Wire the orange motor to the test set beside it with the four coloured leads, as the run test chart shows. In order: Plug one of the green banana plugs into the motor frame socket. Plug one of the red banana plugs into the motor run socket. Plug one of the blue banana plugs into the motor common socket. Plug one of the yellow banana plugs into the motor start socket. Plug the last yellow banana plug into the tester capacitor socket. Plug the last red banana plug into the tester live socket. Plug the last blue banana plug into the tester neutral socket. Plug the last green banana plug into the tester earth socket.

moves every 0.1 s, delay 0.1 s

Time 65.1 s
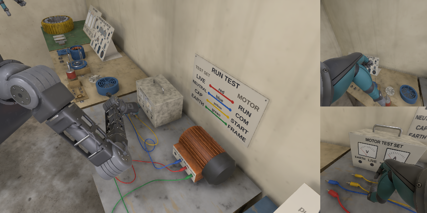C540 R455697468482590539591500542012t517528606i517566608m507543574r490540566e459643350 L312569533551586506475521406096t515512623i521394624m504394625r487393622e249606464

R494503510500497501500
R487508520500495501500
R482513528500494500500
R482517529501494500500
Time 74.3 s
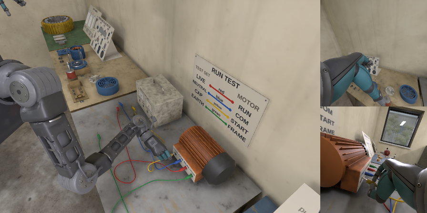C540 R508700391551585485539462416002t520532608i519554610m507545563r490543555e428654343 L312569533551586506475521406096t515512623i521394624m504394625r487393622e249606464

Rt501510493i503485490
hold
R501499500
R498499499
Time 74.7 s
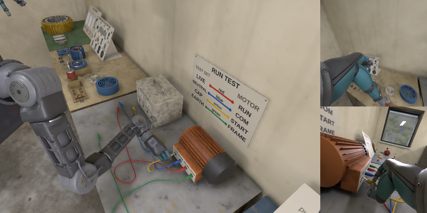C540 R508699391551585485539462416002t520532608i519554610m507545563r490543555e428654343 L312569533551586506475521406096t515512623i521394624m504394625r487393622e249606464

R495499497
R495500497t500509494i503487491
Rt499505496i502490494
Rt499504496i502491494
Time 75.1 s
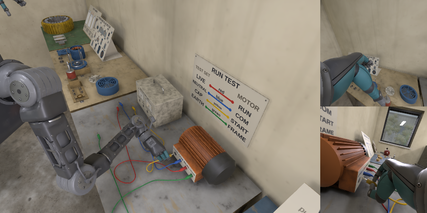C540 R507699390551585485539462416002t520532608i519554610m507545563r490543555e427654341 L312569533551586506475521406096t515512623i521394624m504394625r487393622e249606464

hold
hold
R500500500499499503500
R500500500497498507500
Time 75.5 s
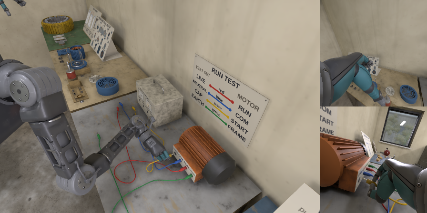C540 R507699390550585485539462416002t520532608i519554610m507545563r490543555e427654341 L312569533551586506475521406096t515512623i521394624m504394625r487393622e249606464

R501499500495497510500e510498500
R501499501494497512500
R502499501494497511500
R501500501496498508500
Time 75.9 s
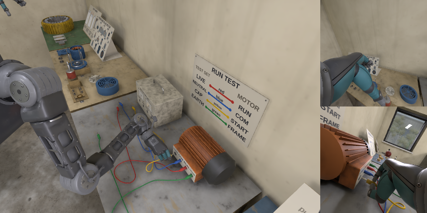C540 R507699390537591480549463421002t520532608i519554610m507545563r490543555e431653342 L312569533551586506475521406096t515512623i521394624m504394625r487393622e249606464

R501500500497499505500
hold
hold
hold
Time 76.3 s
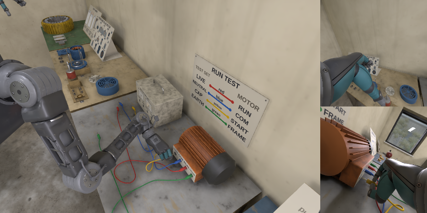C540 R507699390533592478551463422002t520532608i519554610m507545563r490543555e432653343 L312569533551586506475521406096t515512623i521394624m504394625r487393622e249606464

R501500500501499499500
R503500501501498498500
R504500501
R504500502
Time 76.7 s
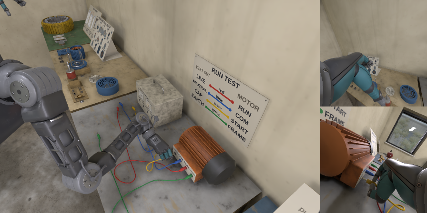C540 R508699390535592480552463423002t520532608i519554610m507545563r490543555e432653342 L312569533551586506475521406096t515512623i521394624m504394625r487393622e249606464

R503500502
R502500502
hold
R501500501t498504496i502490494
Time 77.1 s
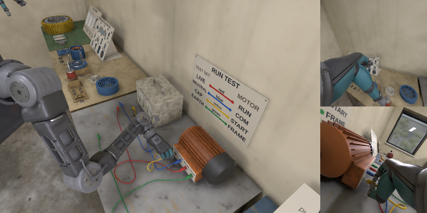C540 R509699391535591480551463423002t520532608i519554610m507545563r490543555e433653343 L312569533551586506475521406096t515512623i521394624m504394625r487393622e249606464

hold
hold
hold
R502500502500502501500
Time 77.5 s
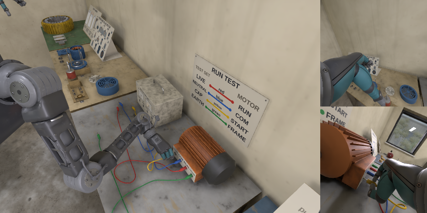C540 R509699391535591480551463423002t519532608i519554610m507545563r490543555e433653343 L312569533551586506475521406096t515512623i521394624m504394625r487393622e249606464

R504499504499503503500t498507495i503488492r500500501
R505498505499503503500t498509494i503486490
R505498504t499512492i504483488
R505499504500499500500t500514491i504481486
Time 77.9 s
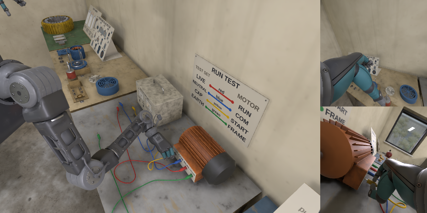C540 R510699391531592478550464421002t518533608i518554610m507545563r490543556e434654346 L312569533551586506475521406096t515512623i521394624m504394625r487393622e249606464

R505500503500498499500t501516489i505479484
R503500503t501518488i505478482
R501500503500500500500t502520486i506476480
Ri506475479
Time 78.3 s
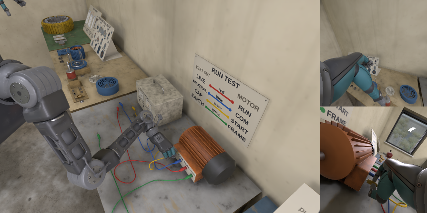C540 R511699392532592478550464422002t518533607i519554610m507545563r490543556e435654346 L312569533551586506475521406096t515512623i521394624m504394625r487393622e249606464

hold
R501500502t502520486
hold
hold
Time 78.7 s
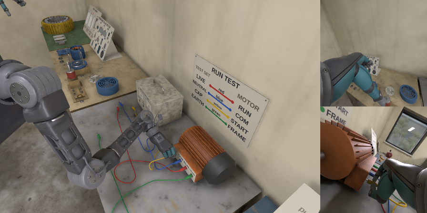C540 R511699392532592478550464421002t518533608i519554610m507545563r490543556e435654346 L312569533551586506475521406096t515512623i521394624m504394625r487393622e249606464

R501500502500502500500
R500500502499504500500t502517491i505480485e497503510
Rt500506497i501492496e496503509
Rt500499500i500501500
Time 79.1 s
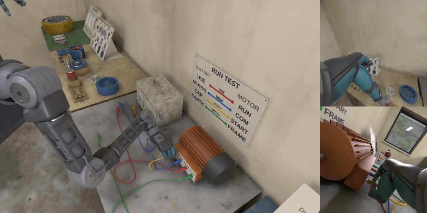C540 R511699392531592476547463420002t518533608i518554610m507545563r490543556e434655349 L312569533551586506475521406096t515512623i521394624m504394625r487393622e249606464

Rt500496500i500503500
Rt500495500i499505500
Rt500492499i499513498m500499505r500498504
Rt500498499i499509498m500499506r500499505
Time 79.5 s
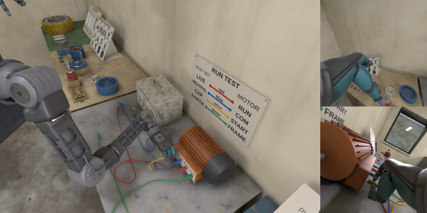C540 R511699393531592476547463420011t518527608i518561610m507545564r490543557e434655349 L312569533551586506475521406096t515512623i521394624m504394625r487393622e249606464

R500500499500501500500t500502499i500504498m499500506r500499505
R500500499501500499500m499500506r500499505
R500501499503498495500m500499505r500499504
R499503498506496490500m500499504r500499504
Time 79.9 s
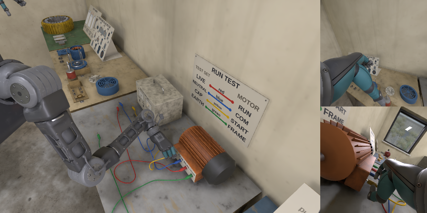C540 R511699392534592478547463420011t518529607i518565608m506544572r490541564e433655348 L312569533551586506475521406096t515512623i521394624m504394625r487393622e249606464

R498504497508496487500m500500502
R498505498508496486500
R499503499506496488500
R499503499504497491500
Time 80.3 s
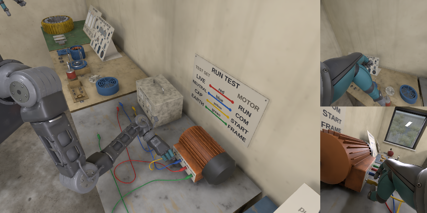C540 R511701392549586488545463419010t518529607i518565608m506543574r490540566e429654343 L312569533551586506475521406096t515512623i521394624m504394625r487393622e249606464

hold
hold
R500500501501500500500
Rt500504500i500495500
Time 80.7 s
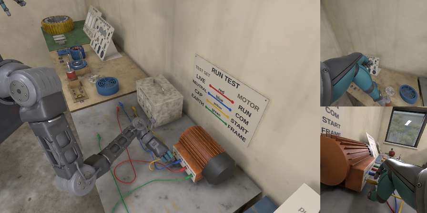C540 R511701392554584491544463419010t518529607i518565608m506543574r490540566e427654341 L312569533551586506475521406096t515512623i521394624m504394625r487393622e249606464

hold
Rt500504500i501495500
Ri501494500
Ri501494500
